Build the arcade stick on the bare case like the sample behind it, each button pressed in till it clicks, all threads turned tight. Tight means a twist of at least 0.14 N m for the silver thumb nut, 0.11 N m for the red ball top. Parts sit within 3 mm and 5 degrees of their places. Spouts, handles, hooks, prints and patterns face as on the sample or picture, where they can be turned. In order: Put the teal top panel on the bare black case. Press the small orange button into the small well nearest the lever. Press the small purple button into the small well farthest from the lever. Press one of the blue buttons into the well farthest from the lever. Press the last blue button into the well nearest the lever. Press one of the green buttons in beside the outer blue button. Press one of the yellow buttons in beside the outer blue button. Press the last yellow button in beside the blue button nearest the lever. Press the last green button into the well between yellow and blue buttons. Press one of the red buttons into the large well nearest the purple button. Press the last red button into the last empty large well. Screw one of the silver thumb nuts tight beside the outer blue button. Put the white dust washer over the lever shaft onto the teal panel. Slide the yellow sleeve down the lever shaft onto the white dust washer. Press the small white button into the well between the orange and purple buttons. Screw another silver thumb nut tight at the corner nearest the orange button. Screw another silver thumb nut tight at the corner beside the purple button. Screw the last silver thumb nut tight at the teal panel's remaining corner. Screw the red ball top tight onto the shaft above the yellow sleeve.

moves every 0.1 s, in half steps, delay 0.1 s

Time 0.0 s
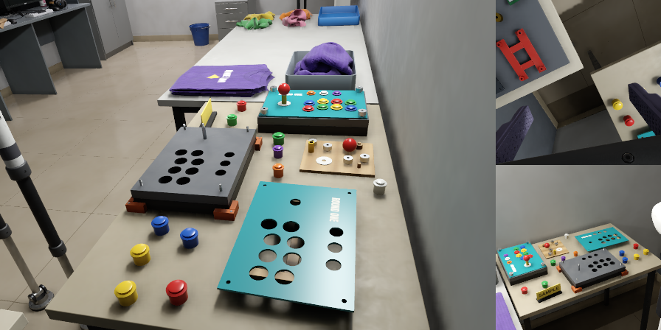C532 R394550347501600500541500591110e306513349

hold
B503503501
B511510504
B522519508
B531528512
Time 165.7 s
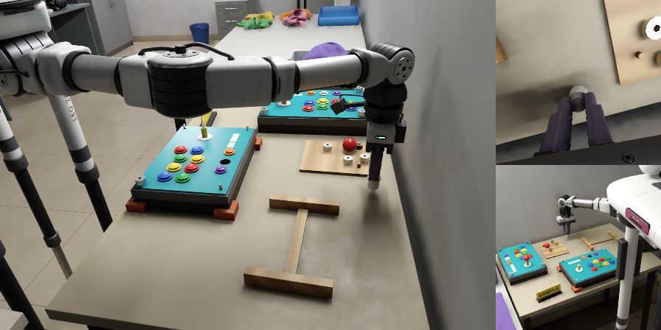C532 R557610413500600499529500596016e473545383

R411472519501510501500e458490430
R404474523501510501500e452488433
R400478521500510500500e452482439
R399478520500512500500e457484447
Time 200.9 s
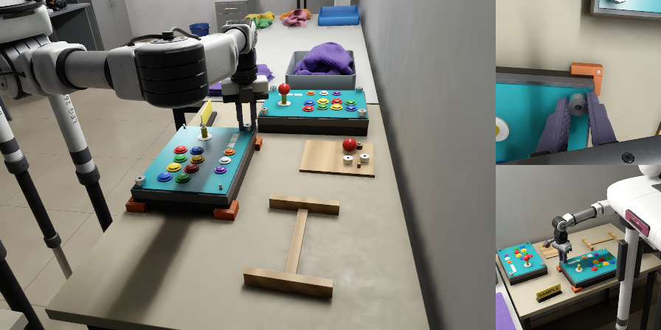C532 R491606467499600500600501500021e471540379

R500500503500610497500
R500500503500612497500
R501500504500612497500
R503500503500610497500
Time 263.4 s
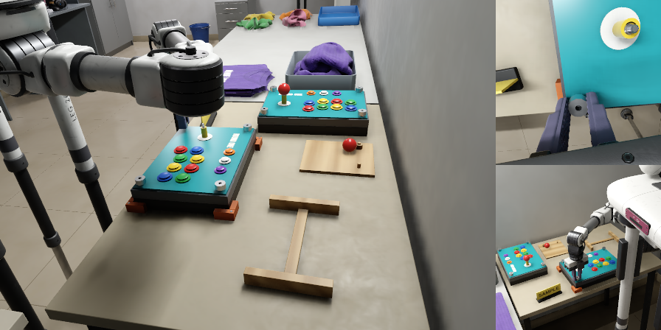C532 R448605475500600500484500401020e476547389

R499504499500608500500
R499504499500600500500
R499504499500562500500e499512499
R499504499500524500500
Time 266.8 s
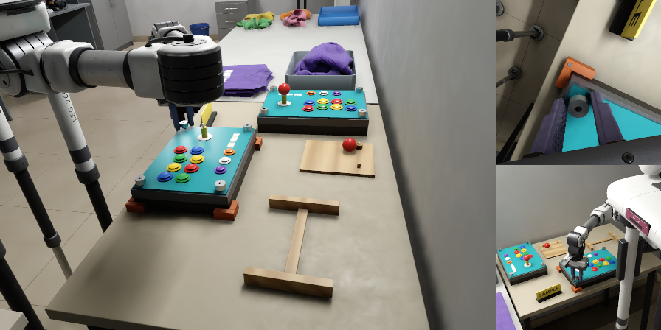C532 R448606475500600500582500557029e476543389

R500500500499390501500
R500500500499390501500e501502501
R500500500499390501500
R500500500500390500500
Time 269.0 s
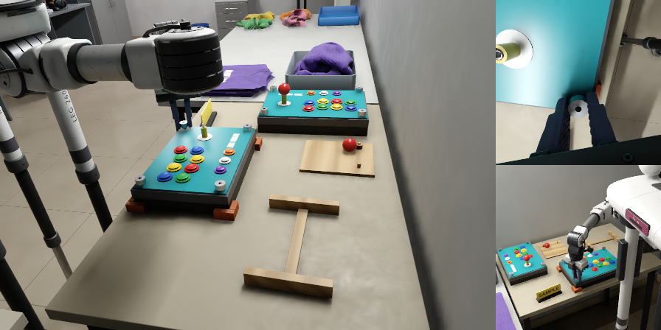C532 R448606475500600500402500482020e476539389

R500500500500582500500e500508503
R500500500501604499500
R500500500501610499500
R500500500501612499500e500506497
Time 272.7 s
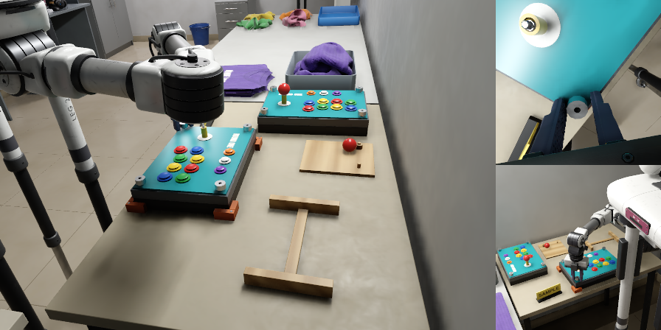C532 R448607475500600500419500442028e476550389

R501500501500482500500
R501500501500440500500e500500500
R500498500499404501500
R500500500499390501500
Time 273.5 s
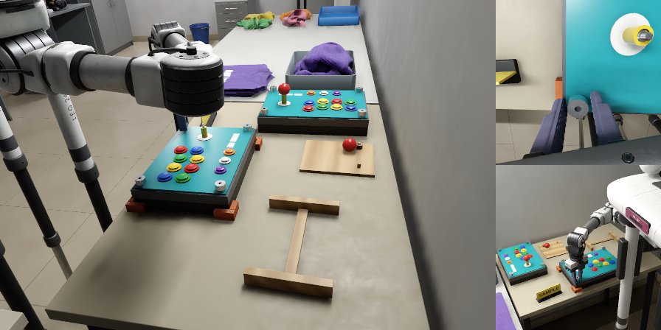C532 R448606475500600500518500402028e476548389

R500498500499390501500
R500500500500390503500e499496501
R500500500500388503500
R500500500500388500500
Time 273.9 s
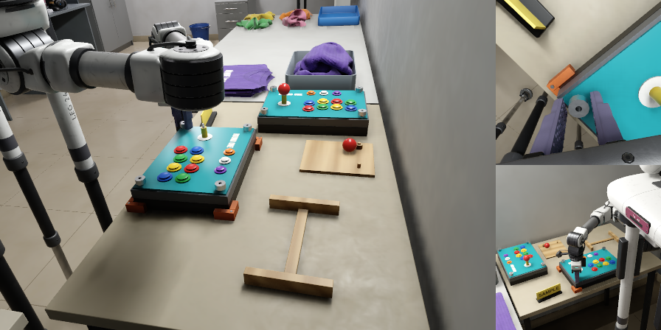C532 R448606475500600500585500447028e476545389

R500500500500390500500e500494503
R500500500499390501500
R500500500499388501500
R500500500501388501500
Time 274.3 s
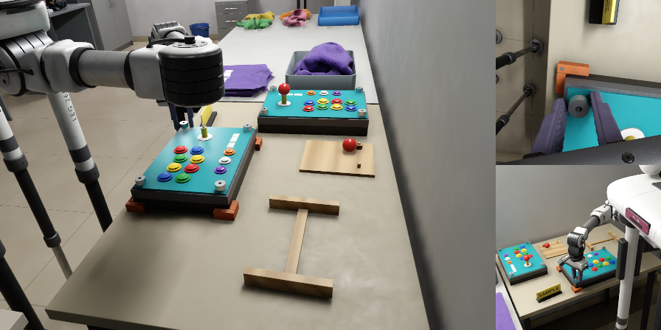C532 R448606475500600500596500527028e476544390

R500500500501390501500e499498496
R501500499499390501500
R500500500499388501500
R500500500499388501500e501498501
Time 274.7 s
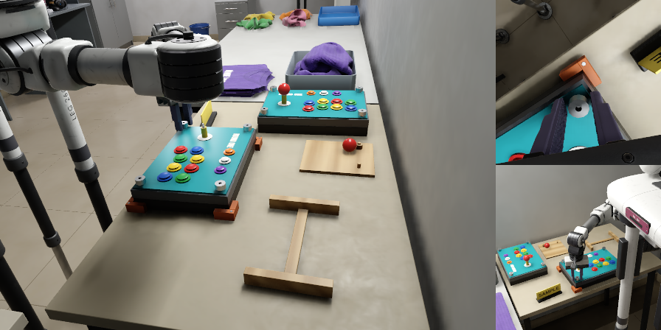C532 R448606475500600500544500590028e476542389

R500500500500390500500
R500500500500390500500
R500500500499388501500
R500500500499388501500e500500503
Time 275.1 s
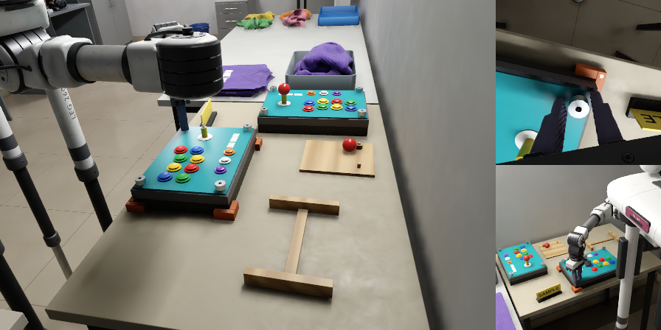C532 R448606475500600500463500593028e476541389

R500500500499390501500
R500500500500390500500
R500498500500388500500
R500500500499388501500
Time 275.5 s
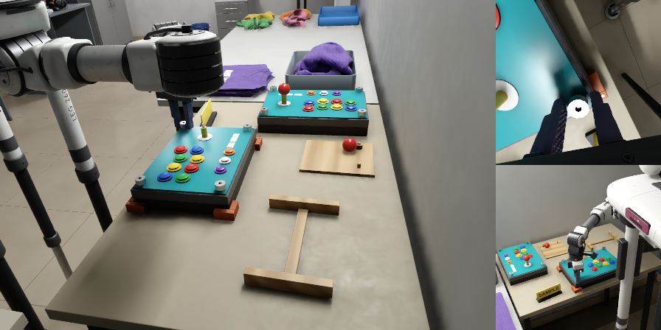C532 R448606475500600500406500535028e476540389

R500500500499406501500
R500500500500450500500
R500500500500484500500
hold
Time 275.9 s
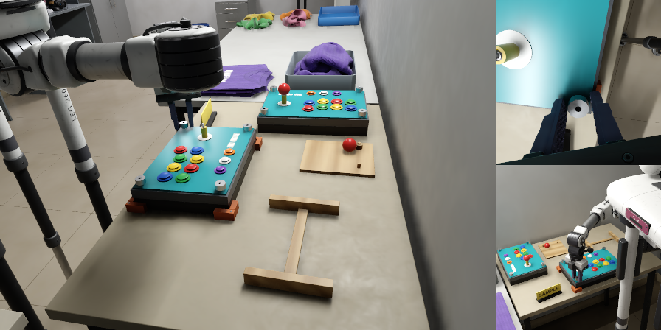C532 R448606475500600500402500482028e476538389

R500500500500502500472
R500500500500502500500
hold
hold
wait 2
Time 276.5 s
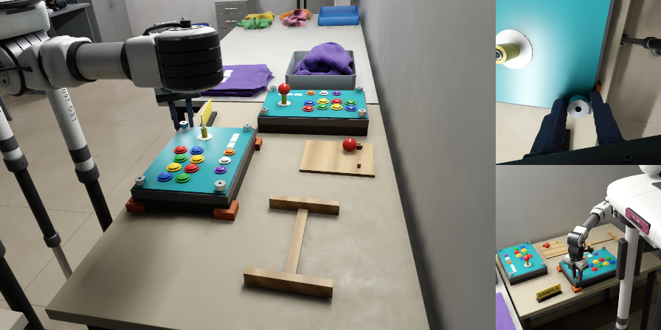C532 R448606475500600500402500482028e476538390

hold
hold
hold
hold
R500500500500516500500e500508503
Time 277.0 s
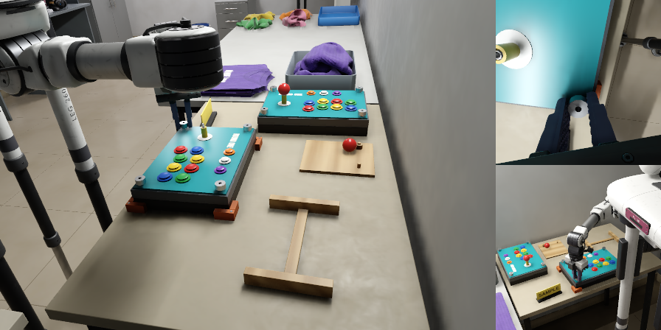C532 R448606475500600500402500482021e476538390

R500500500500560500500
R500500500501596499500
R500500500501608499500
R500500500501610499500
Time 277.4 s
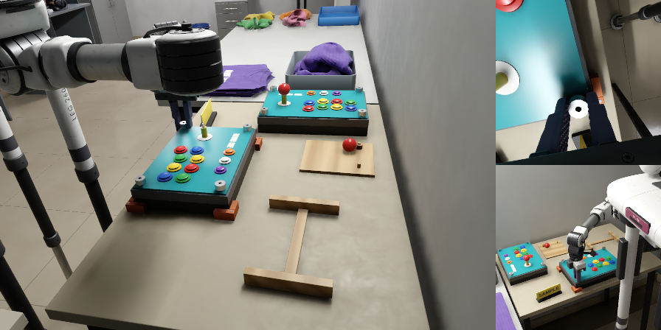C532 R448606475500600500405500531021e476539389

R500500500501612499500e499510501
R500500500500612497500
R500500500500612497500
R500500500500610497500e501508501
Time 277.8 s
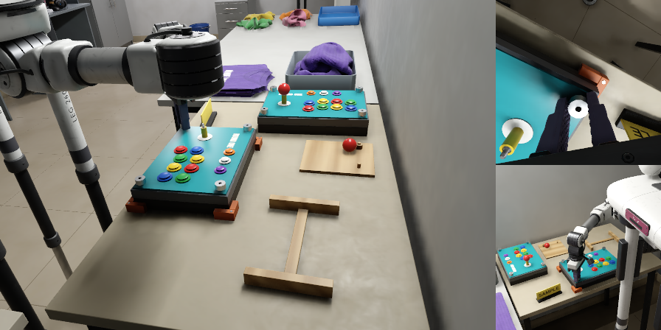C532 R448606475500600500460500592021e476541389

R500500500501610499500
R500500500501612499500
R500502500501612499500
R500502500501610499500
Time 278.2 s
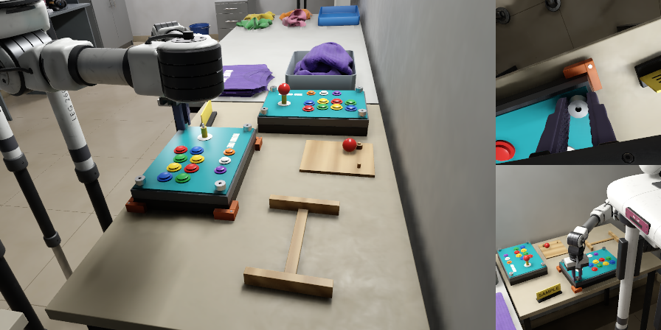C532 R448606475500600500541500591021e476542389

R500502500501610499500
R500502500501612499500e500510500
R500502500500612497500
R500502500500612497500
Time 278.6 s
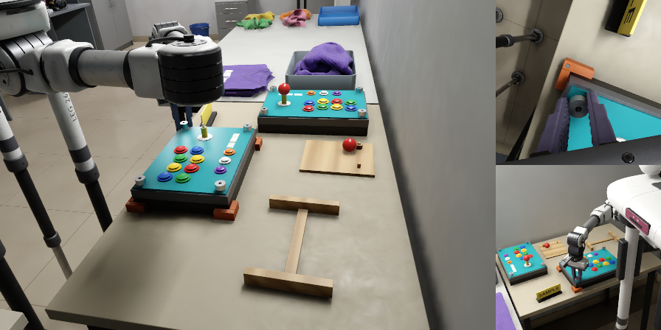C532 R448606475500600500595500531021e476543389

R500502500501610499500e499512499
R500502500501610499500
R500502500500612497500
R499502499500612497500
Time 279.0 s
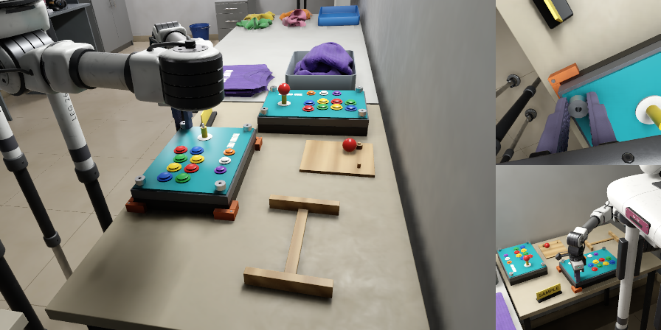C532 R448606475500600500587500451021e476545389

R499502499500612497500e500514497
R499502499500610497500
R499502499500610500500
R499502499500612500500
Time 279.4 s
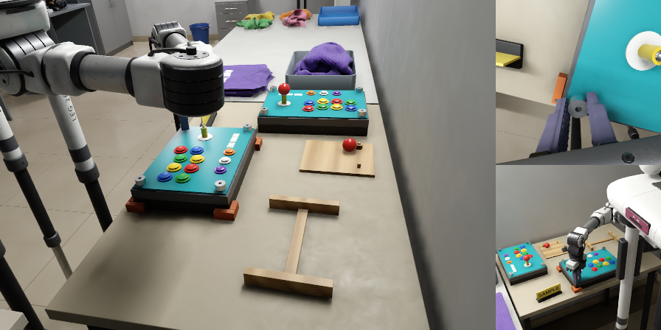C532 R448606475500600500522500402021e476548389

R499502499500612500500
R499502499501610499500e497516503
R499502499500610497500
R499502499500594500500
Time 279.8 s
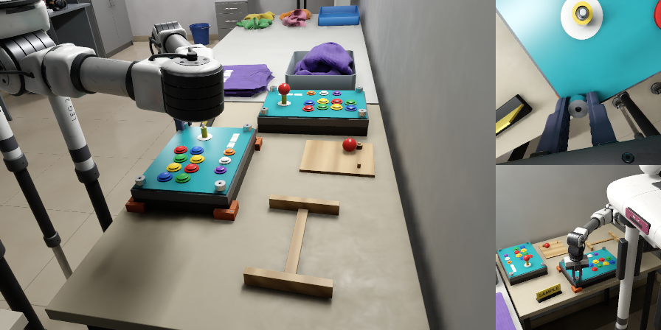C532 R448607475500600500443500418021e476550389

R500502500500552500500
hold
R500502500500502500500
hold
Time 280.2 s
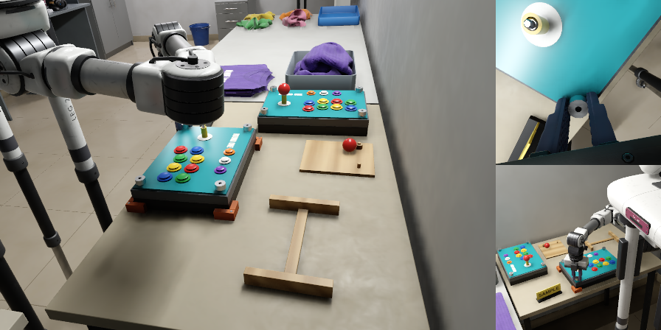C532 R448607475500600500419500442021e476551389

R499502499500500500510
R499502499500498500508
hold
hold
hold
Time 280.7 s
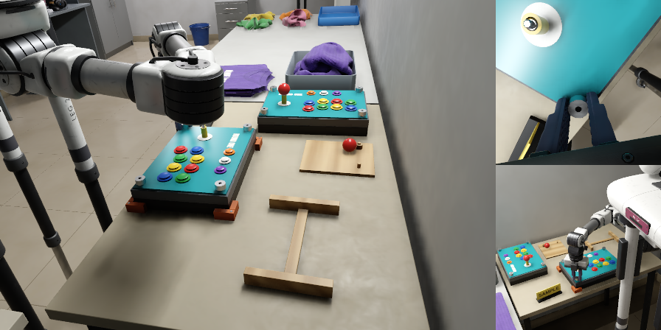C532 R448607475500600500419500442026e476551389

R500500500
R501500501500482500500
R501498501500440500500
R500498500500404500500e500492500
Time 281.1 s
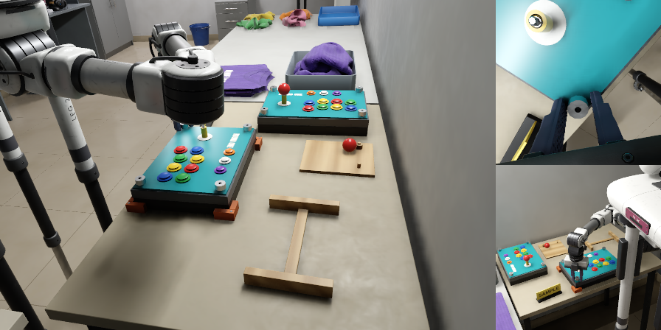C532 R448607475500600500426500433029e476551389

R500500500499392501500
R500500500499390501500
R500500500499388501500
R500500500500388500500e500494497
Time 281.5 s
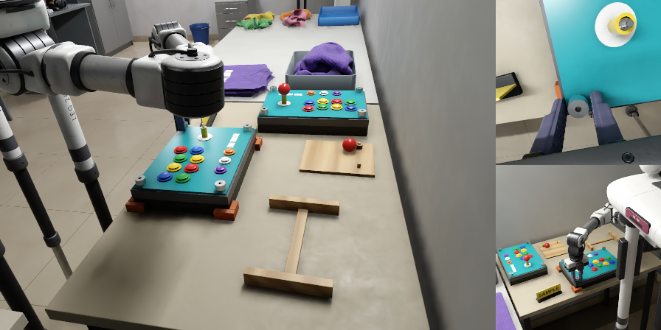C532 R448607475500600500497500400029e476548389

R500500500501390501500
R500500500500390503500
R500500500499390501500
R500500500499388501500e501494499
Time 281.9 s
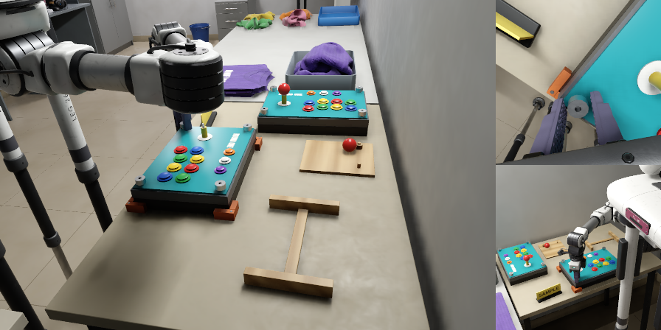C532 R448607475500600500572500431029e476546389

R500500500500388500500
R500498500500390500500
R500498500499390501500
R500500500499388501500
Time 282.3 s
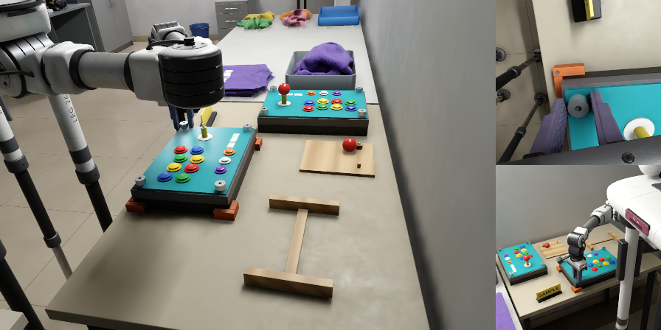C532 R448606475500600500600500507029e476544389

R501502501499388501500
R500500500499390501500
R500500500499390501500
R500500500501388501500e499504496
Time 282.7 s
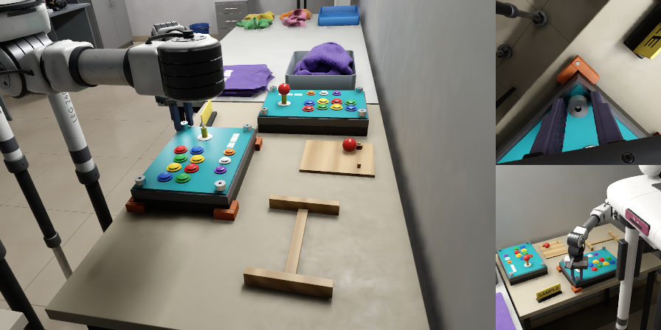C532 R448607475500600500562500579029e476542390

R500500500500388503500
R500502500499390501500
R500502500500390500500
R500498500500388500500e499496501
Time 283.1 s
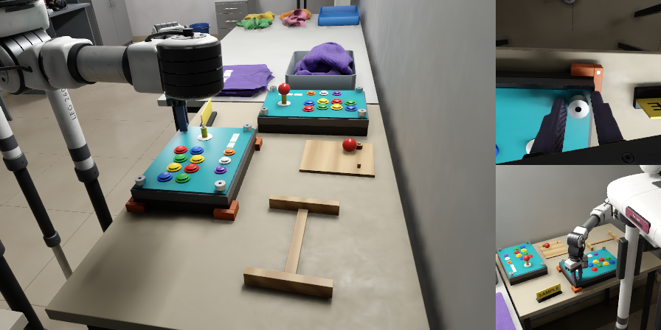C532 R448607475500600500483500599029e476541389

R500498500499388501500
R500500500499390501500
R500500500499390501500
R500500500499388501500
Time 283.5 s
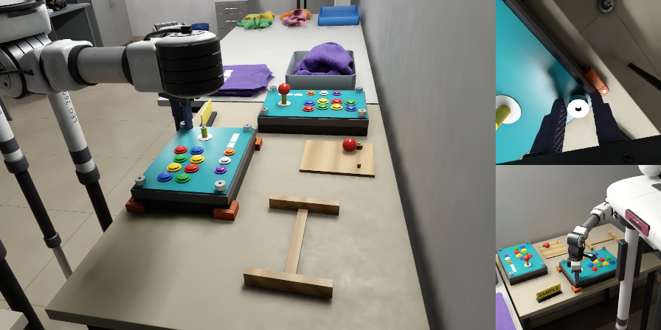C532 R448607475500600500416500554029e476540389

R500500500500388500500
R500500500500406500500
R500500500500450500500
R500500500500486500500
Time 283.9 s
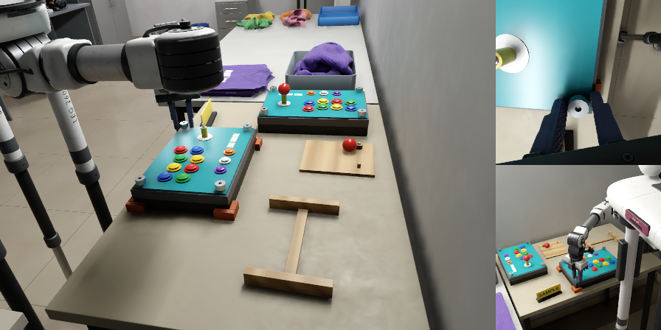C532 R448607475500600500401500484029e476539389

hold
R500500500500500500471
hold
hold
hold
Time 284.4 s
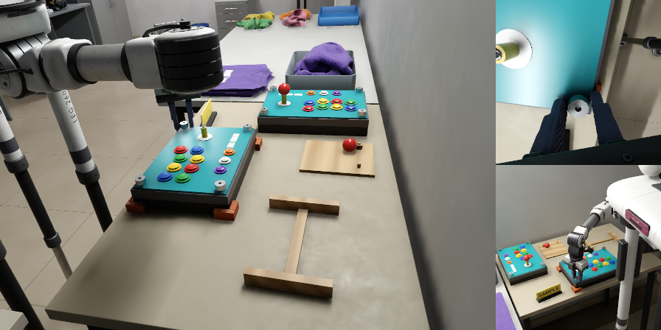C532 R448607475500600500402500482025e476539389

hold
hold
R500500500500518500500
R500500500500560500500
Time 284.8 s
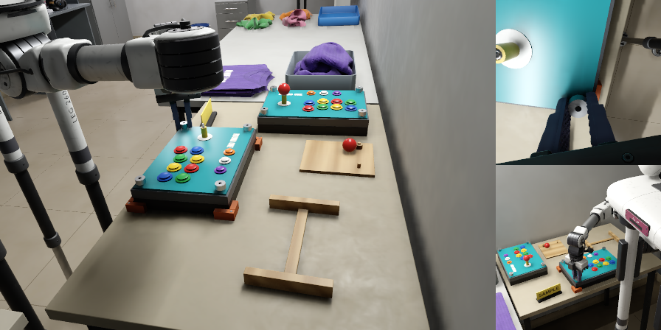C532 R448607475500600500401500483019e476539389

R500500500500596500500e501506499
R500500500501608499500
R500500500501610499500
R500500500501612499500
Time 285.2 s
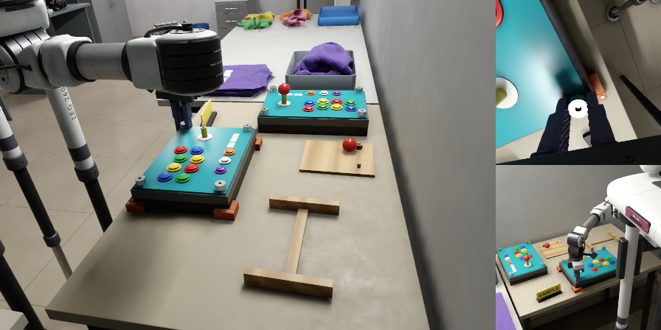C532 R448607475500600500414500550019e476539389

R500500500501612499500e499514501
R500500500501610499500
R500500500500610497500
R500500500500612497500
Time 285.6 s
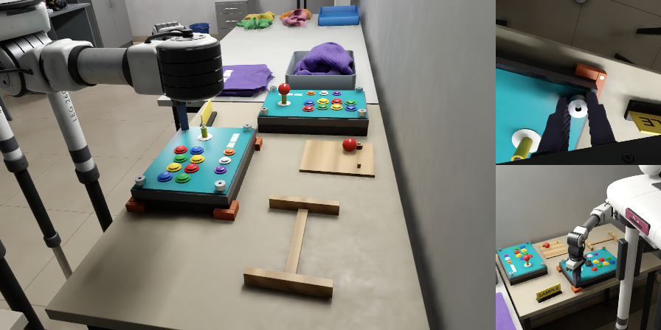C532 R448607475499600500479500598019e476542389

R500500500501612499500
R500500500501610499500e500510500
R500500500501610499500
R500502500501612499500
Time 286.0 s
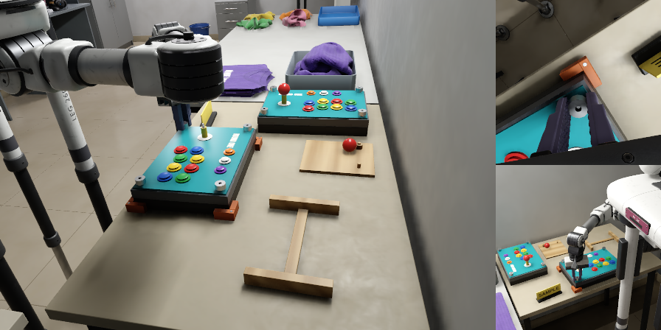C532 R448607475500600500558500581019e476542389

R500502500500612497500
R500502500500612497500
R500502500501610499500e499514499
R500502500501610499500
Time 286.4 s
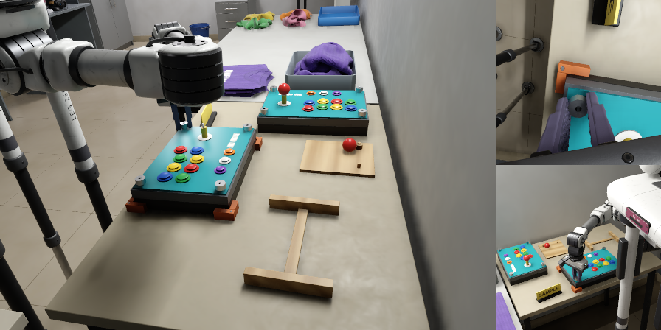C532 R448607475500600500599500511019e476543389

R500502500500612497500
R500502500500612497500
R500502500500612497500e500514500
R500502500500610497500
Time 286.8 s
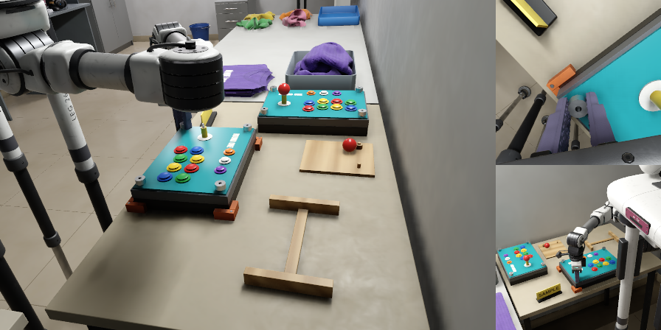C532 R448607475499600500575500434019e476546389

R500502500500610497500
R500502500500612497500
R500502500500612497500e500514500
R500502500500610497500
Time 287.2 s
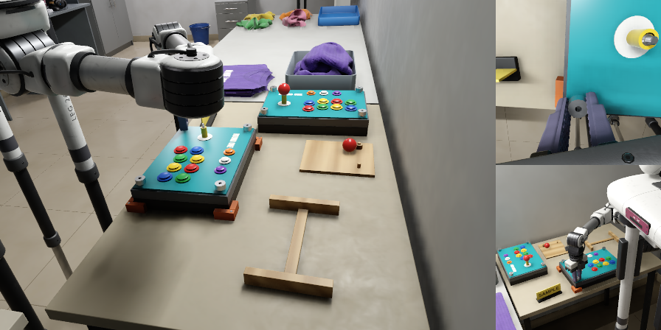C532 R448607475500600500501500400019e476548389

R500502500500610497500
R500502500501612499500
R500502500500594500500
R499502499500552500500
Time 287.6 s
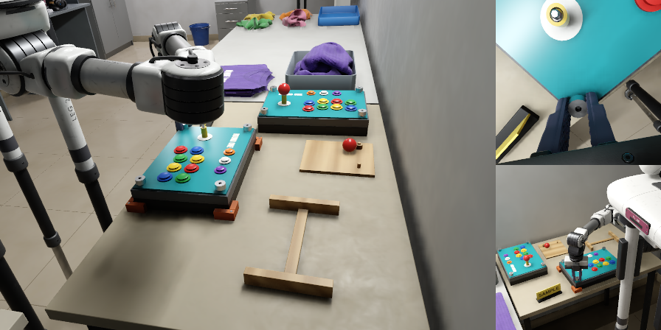C532 R448607475500600500428500431019e476551389

hold
hold
R500502500500498500510
R500502500500498500509
hold
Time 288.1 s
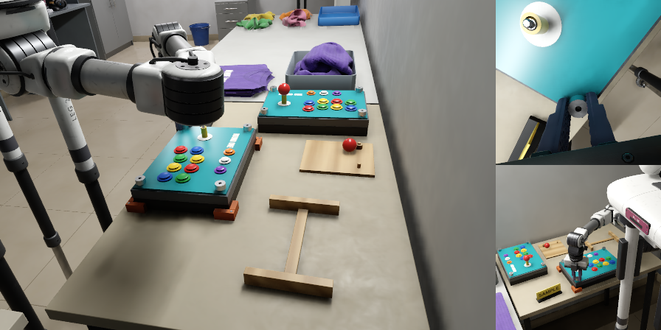C532 R448607475500600500419500442019e476551389

hold
R500500500500496500500
R499498499500462500500
R500498500500418500500e500496500
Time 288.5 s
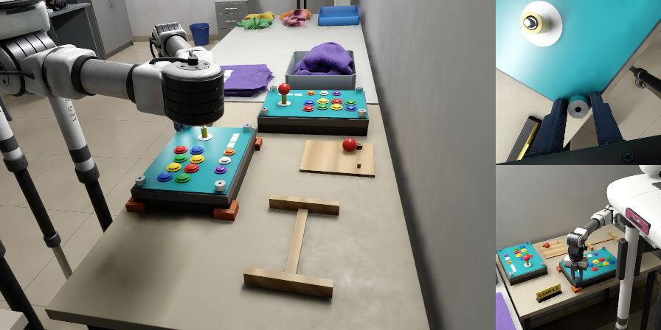C532 R448607475500600500422500438028e476551389

R500500500500396500500
R500500500499390501500
R500500500499388501500
R501500501500388500500
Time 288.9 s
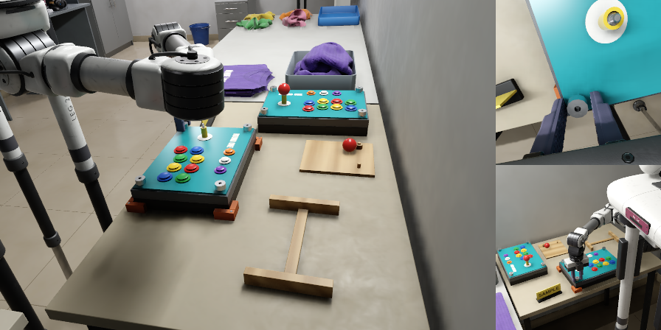C532 R448607475500600500487500401028e476549389

R500500500500390500500e500496497
R500500500499390501500
R500500500499388501500
R500500500499388501500
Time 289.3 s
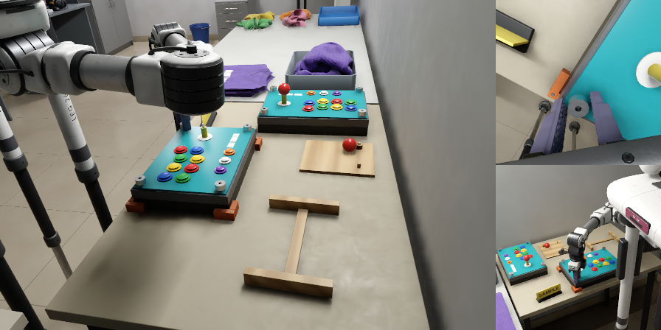C532 R448607475500600499565499424028e476547389

R500500500500390503500
R500500500500390503500e499498499
R500500500500390500500
R500500500500388500500
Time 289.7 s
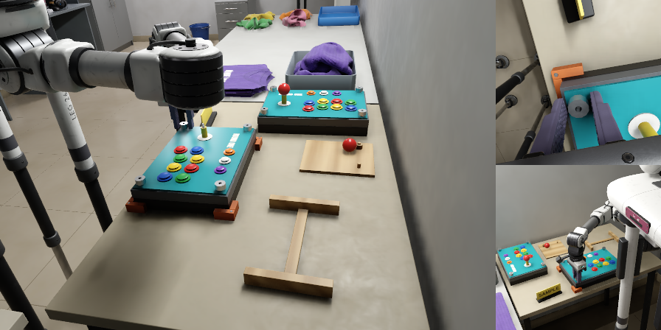C532 R448607475500600500600500497028e476545389

R500500500500388500500e500492497
R500500500499390501500
R500500500499390501500
R500498500499388501500e500498500
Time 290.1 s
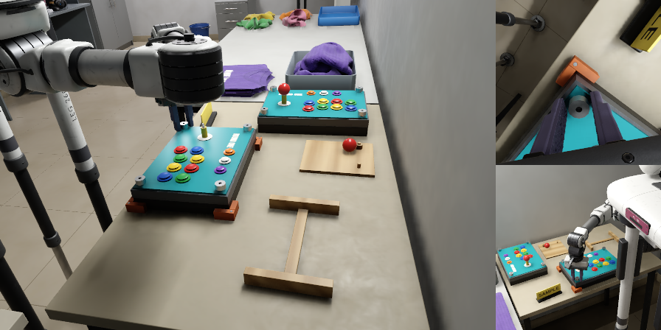C532 R448607475500600500570500572028e476543389

R500500500499388501500
R500500500499390501500
R500500500499390501500
R500500500500388503500
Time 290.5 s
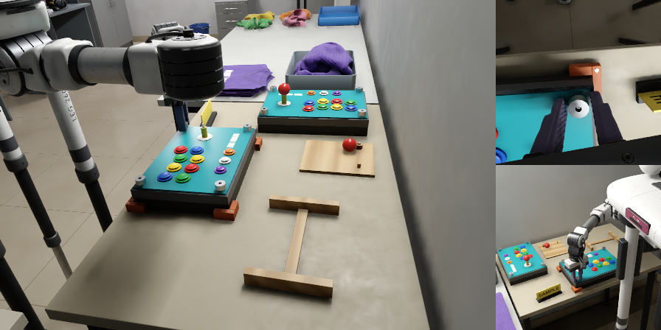C532 R448607475500600500494500600028e476542390

R500500500500388503500
R500500500500390500500
R500500500500390500500e500498497
R500500500499388501500
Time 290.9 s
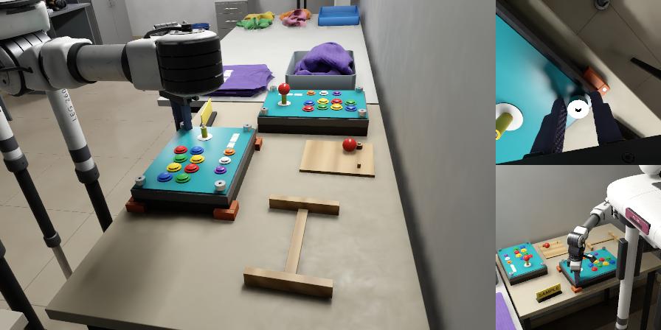C532 R448607475500600500422500562028e476540389

R501500501499388501500
R500500500500392500500
R500500500500426500500
hold
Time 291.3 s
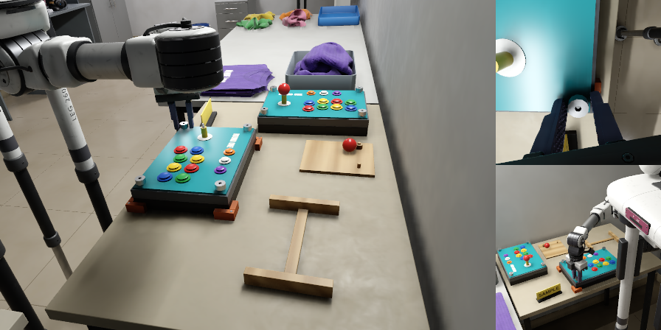C532 R448607475500600500401500488028e476538390

hold
R500500500500500500472
hold
hold
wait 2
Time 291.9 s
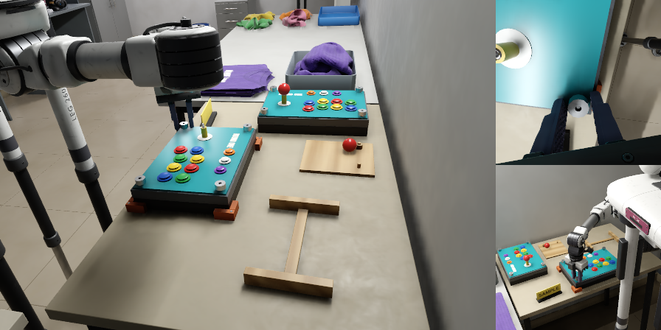C532 R448607475500600500402500482024e476538390

hold
R500500500500502500500
R500500500500538500500e500508503
R500500500500582500500
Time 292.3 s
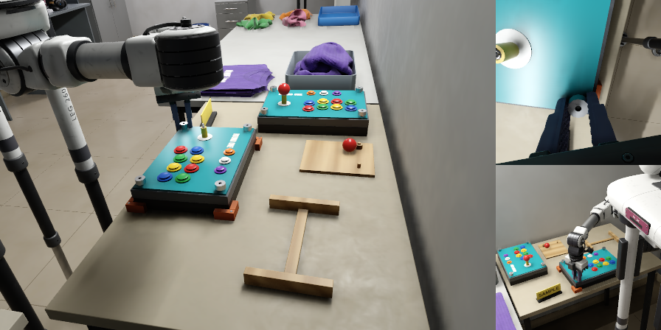C532 R448607475500600500402500482021e476538390

R500500500501604499500
R500500500501610499500
R500500500501612499500e499510501
R500500500501612499500
